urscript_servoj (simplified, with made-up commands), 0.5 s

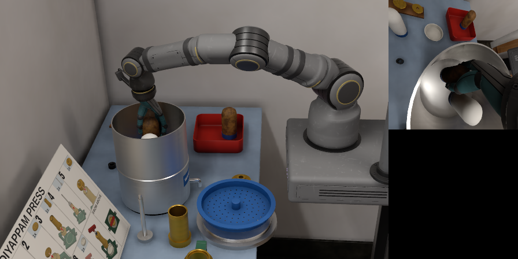R joints -26 56 -47 70 34 75 125, 574 -17 939, 40 29 -87, -70 -51 -50, 51, tips 15 36 103, 18 100 99, 2 100 104. Torso joints 582. Base. Camera 237 1311 1780, 12 -84 -53, -99 -11 -5
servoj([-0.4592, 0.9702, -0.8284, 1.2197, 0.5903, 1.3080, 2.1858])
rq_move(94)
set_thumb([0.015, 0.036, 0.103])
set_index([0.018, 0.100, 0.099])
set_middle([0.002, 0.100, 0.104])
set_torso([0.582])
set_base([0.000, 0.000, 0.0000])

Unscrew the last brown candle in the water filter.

servoj([-0.4606, 0.9646, -0.8228, 1.2277, 0.5780, 1.2984, 2.1389])
rq_move(141)
set_thumb([0.017, 0.059, 0.092])
set_index([0.016, 0.091, 0.104])
set_middle([0.004, 0.084, 0.108])
